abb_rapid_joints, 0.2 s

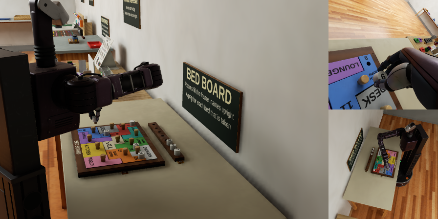R joints 92 1 -105 95 90 -38 2, 377 208 92, -1 0 -100, -3 100 0, 17, tips 12 28 106, 19 57 107, 2 58 106, -8 33 56, -18 33 50. Torso joints 626. Base. Camera -529 -1068 641, 69 65 -32, 68 -73 0
MoveAbsJ [91.8,1.2,-105.2,94.8,89.7,-38.0,2.3], vmax, fine, tool0;
g_MoveTo 17.0;
Set_thumb [12.1,28.2,105.7];
Set_index [19.3,57.4,106.5];
Set_middle [1.6,58.3,105.5];
Set_ring [-8.3,33.3,55.6];
Set_little [-17.6,33.0,49.9];
Set_torso [625.8];
Set_base [0.0,0.0,0.0];

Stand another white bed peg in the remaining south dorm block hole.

MoveAbsJ [90.8,-6.0,-105.3,91.4,85.5,-37.7,8.7], vmax, fine, tool0;
g_MoveTo 2.2;
Set_thumb [12.0,42.7,101.4];
Set_index [18.5,50.7,105.1];
Set_middle [2.0,51.4,102.9];
Set_little [-18.2,32.9,49.5];
Set_base [0.1,0.2,0.0];
